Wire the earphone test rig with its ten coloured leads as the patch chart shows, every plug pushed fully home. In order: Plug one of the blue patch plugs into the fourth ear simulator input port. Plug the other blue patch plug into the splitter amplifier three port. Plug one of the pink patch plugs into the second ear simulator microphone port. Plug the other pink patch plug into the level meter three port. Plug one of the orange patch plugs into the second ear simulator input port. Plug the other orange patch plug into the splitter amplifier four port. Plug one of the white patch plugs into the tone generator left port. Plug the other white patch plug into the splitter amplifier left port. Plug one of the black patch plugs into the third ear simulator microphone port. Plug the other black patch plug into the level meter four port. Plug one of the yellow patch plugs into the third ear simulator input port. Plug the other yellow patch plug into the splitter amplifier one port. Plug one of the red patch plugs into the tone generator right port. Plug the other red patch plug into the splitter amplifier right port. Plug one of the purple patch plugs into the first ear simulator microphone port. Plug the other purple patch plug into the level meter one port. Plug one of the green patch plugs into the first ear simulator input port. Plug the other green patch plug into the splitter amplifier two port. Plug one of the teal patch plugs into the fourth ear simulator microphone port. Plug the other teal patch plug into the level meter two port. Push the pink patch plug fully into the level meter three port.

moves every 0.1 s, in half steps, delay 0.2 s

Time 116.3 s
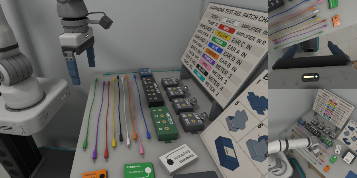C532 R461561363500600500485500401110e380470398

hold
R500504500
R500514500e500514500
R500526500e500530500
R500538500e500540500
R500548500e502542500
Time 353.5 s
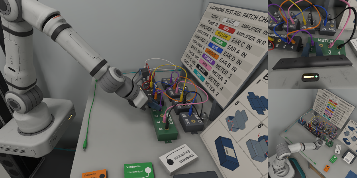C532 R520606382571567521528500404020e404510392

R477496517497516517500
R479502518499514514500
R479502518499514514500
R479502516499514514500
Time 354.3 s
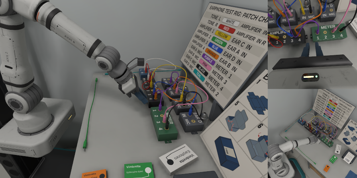C532 R510604389558582504506500400020e397508397

R463502531502526524500
R460502534503528526500
R460500536503528526500
R460500536505528526500
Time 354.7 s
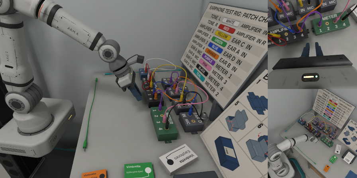C532 R502605396544590495489500401020e394508400

R460502538507528527500
R460502538511528526500
R460502538511526526500
R460502538511526524500
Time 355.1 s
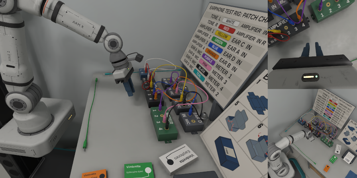C532 R495605403526596491471499404020e395508401

R460502538513528524500
R460502538515528524500
R460502536516526521500
R460502538516526521500
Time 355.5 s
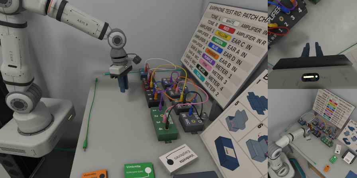C532 R486605411507600496452500412020e397508402

R458502538518526521500
R460502538518528521500
R460500536520528521500
R460500536520526519500
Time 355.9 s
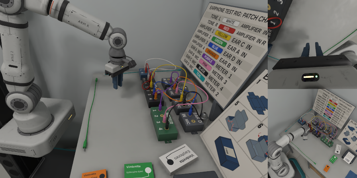C532 R477606419491599508435501424020e398508403

R460502536521526516500
R460502538521526516500
R458502538523528516500
R458502538525528514500
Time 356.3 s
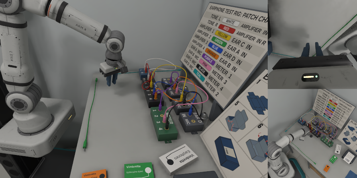C532 R468606428480594528419501441020e396508402

R460500536525526512500
R460500538525526512500
R460502538524526510500
R460502538526526507500
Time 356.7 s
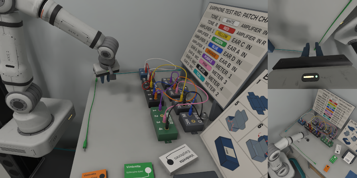C532 R459606436479585548409501458020e391507401

R460500536526526507500
R464500533524524508500
R469502528521522504500
R474500525519518503500
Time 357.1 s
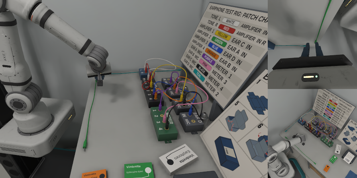C532 R450607444485574566403501477020e384506400

R479500518514514501500
R490500510
R496500503502502502500
hold
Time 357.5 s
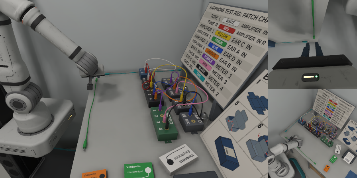C532 R445607449493565576401501490020e380506400

R500500500
hold
hold
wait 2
R493510518494500499500
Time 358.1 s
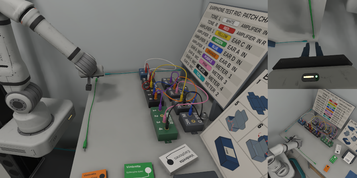C532 R445607449492565576401500490020e380506400

R489522539489500498500
R488536553489500498500
R490544555492500500500
R493544548
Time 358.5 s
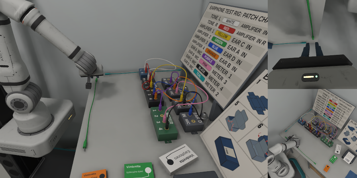C532 R443611456493569572401501490020e381506401

R495538538498500500500
R498530523
R498524513
R499512504
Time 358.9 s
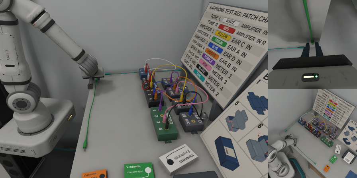C532 R442620464492571570401500489020e389507404

hold
R498506502500500500480
hold
hold
hold
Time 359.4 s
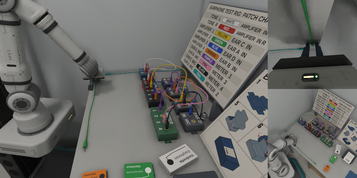C532 R441621465492570571401500489020e390507405

hold
hold
hold
hold
hold
